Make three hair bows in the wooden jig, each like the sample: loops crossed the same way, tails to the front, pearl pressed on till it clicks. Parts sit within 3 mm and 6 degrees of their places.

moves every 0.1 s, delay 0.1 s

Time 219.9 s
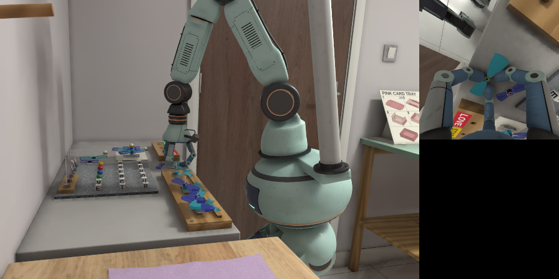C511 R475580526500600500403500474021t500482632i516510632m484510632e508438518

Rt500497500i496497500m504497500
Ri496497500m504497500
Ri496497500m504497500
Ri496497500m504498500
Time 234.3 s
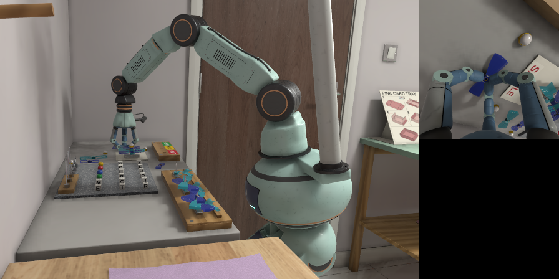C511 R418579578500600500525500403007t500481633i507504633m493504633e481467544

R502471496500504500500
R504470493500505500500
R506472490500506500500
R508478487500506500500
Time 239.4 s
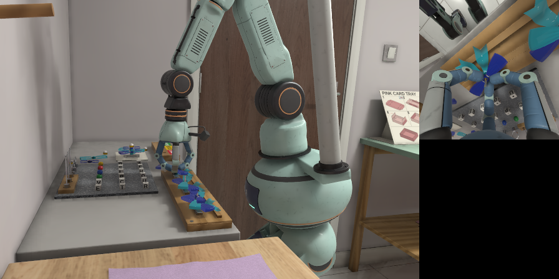C511 R478572485500600500424500435014t500480633i510506632m489506632e517434505

Ri507504500m493504500
hold
hold
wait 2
R500495500
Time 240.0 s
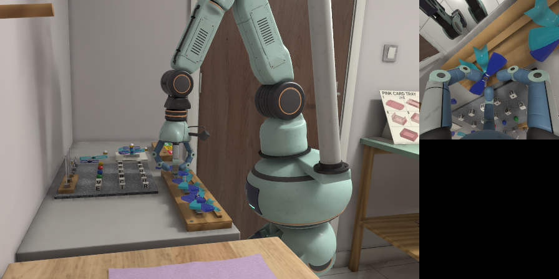C511 R478572485500600500424500435030t500477633i520511632m481511632e517434505

R500489500t500495500i505503500m495503500
R500483500t500489504i515509510m485509510
R499480501t500486509i515509511m485509511
R493483506t500487510
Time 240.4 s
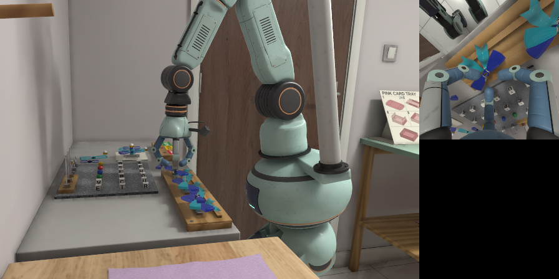C511 R478568485500600500424499435040t500472634i524514634m476514634e521432507

R485488512501498499500t500492506
R474493520501496500500
R465496527500495500500t500498501
R457498534500493500500t500499500
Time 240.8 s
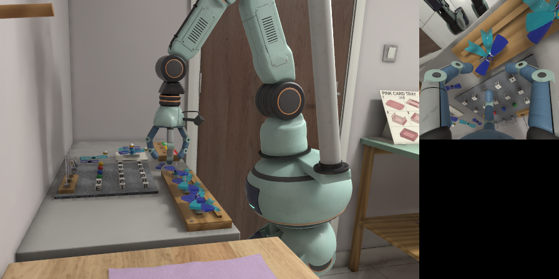C511 R471562490500600500426500433065t500460643i535520643m465520643e523432509

R453500537501491500500
R451501539501490501500
R451501539501489501500
R451500539501488500500
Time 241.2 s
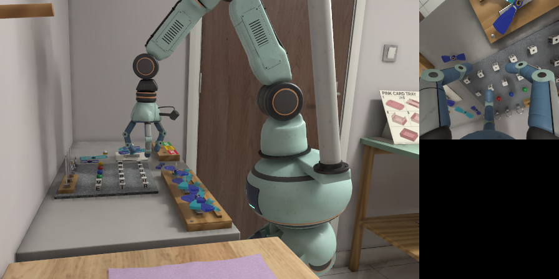C511 R451562505501600500435500424066t500459643i535521643m465520643e511436511

R450500539501488500500
R451500538500488501500
R452500538500488501500
R453501537501489501500
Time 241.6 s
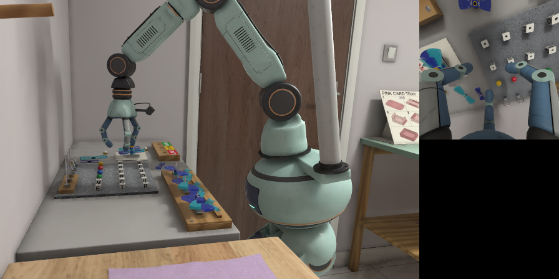C511 R430562521501600499449500414066t500459643i535521643m465520643e497445516

R454501535501490501500
R459500531501492501500
R465500528501493501500
R470503523500495501500
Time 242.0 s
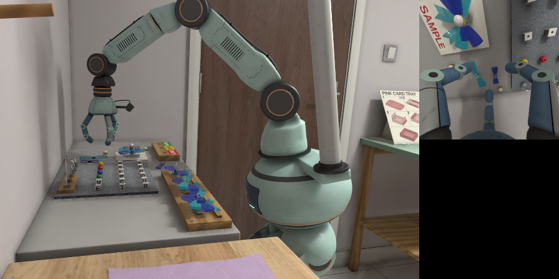C511 R410562535501600500463500407066t500459643i535521643m465520643e485457523

R475506519500496501500
R480511515501496501500
R484515512501497501500
R490518508500498501500
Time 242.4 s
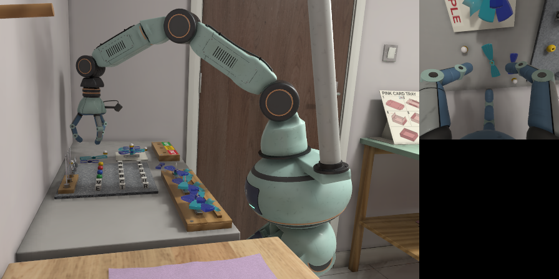C511 R398564544501600500470500405066t500459643i535521643m465520643e477468527

R495518504
R498514502500499500500
R499509500
R499504500
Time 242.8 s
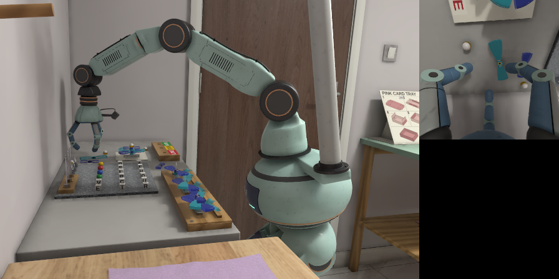C511 R395572546500600500472500404066t500459643i535521643m465520643e473474529

hold
hold
hold
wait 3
R501504498
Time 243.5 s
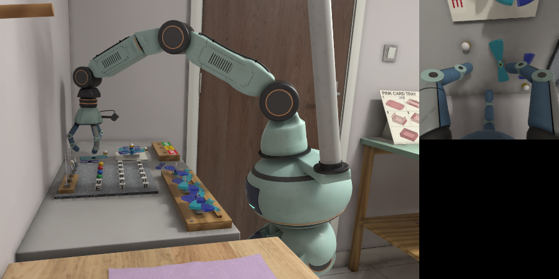C511 R395573546500600500472500404066t500459643i535521643m465520643e473475529

R502507497
R501510498
R500510500
R498507504
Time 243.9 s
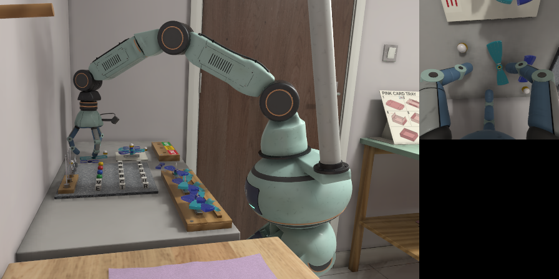C511 R396576545500600500472500404066t500459643i535521643m465520643e473476529

R496502509
R495500509
R497500506
hold
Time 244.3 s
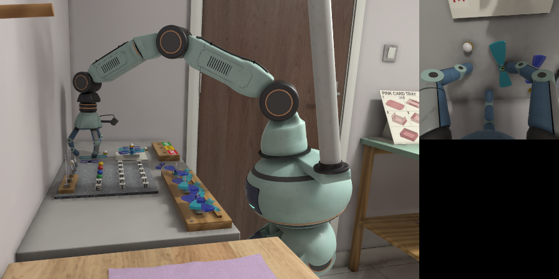C511 R394577548500600500472500404066t500459643i535521643m465520643e471478530

R499500501
hold
hold
hold
hold
